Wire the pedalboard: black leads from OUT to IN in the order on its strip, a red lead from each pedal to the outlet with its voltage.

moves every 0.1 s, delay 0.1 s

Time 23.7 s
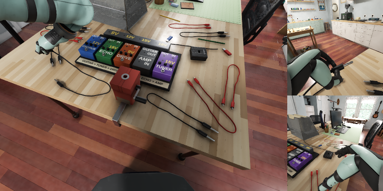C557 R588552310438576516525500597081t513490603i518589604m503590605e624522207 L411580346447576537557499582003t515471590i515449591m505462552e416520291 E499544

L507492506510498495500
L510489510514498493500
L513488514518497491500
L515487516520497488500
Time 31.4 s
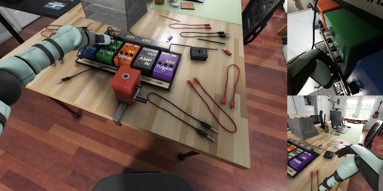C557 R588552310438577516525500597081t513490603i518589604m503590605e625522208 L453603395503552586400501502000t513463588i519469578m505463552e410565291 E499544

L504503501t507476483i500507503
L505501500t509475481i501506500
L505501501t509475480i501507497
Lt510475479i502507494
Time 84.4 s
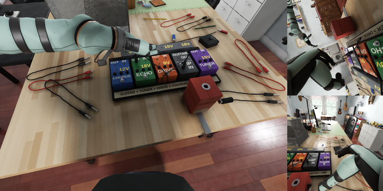C558 R588552310438577516525500597081t513490603i518589604m503590605e624522207 L502574342540551576411504545014t514479591i514442591m505463562e401534288 E499544

L497497497498499499500t500503500i500496500
L492494496495497499500t499509500i499491500
R498498499 L485491494491494498500t499513502i499486503
L480488492486492496500t499515507i499487507
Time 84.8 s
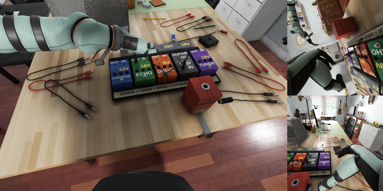C557 R588552310438576516525500597081t513490603i518589604m503590605e624522207 L499573341538555574409507541022t514484591i514436592m505463562e399533287 E499544

L475486490482490495500i499490507
L471487489480489495500
L470488490479489495500
L470491490479488494500
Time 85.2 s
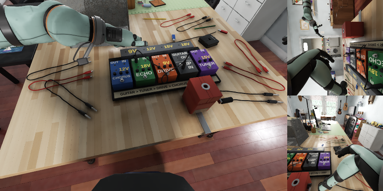C557 R588552310438576516525500597081t513490603i518589604m503590605e624522207 L488568337532571562405523522041t513497598i512424599m505463562e391529280 E499544

L469494491479488494500
L469496491479488495500
L469499490478488495500
L469502490478488494500
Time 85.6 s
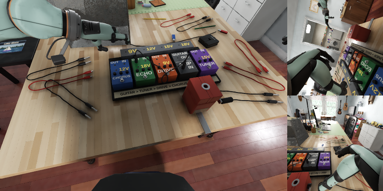C557 R588552310438576516525500597081t513490603i518589604m503590605e624522207 L473567332529588539407535491041t513497598i512424599m505463562e381528270 E499544

L468505491479488494500
L468508491479489495500
L469510491479489495500
L469513491479488495500
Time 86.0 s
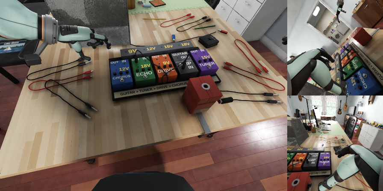C557 R588552310438576516525500597081t513490603i518589604m503590605e624522207 L461570328532593517413536467041t513497598i512424599m505463562e376529264 E499544

L468516491478488495500
L468519491478488495500
L468522491479488495500
L468524491479488495500
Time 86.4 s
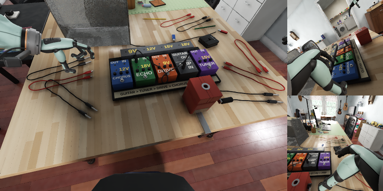C557 R588552310438576516525500597081t513490603i518589604m503590605e624522208 L445580323539591490426525438041t513497598i512424599m505463562e371532255 E499544

L469527491479489495500
L469530491479489495500
L472532492482490496500
L477532493485491497500
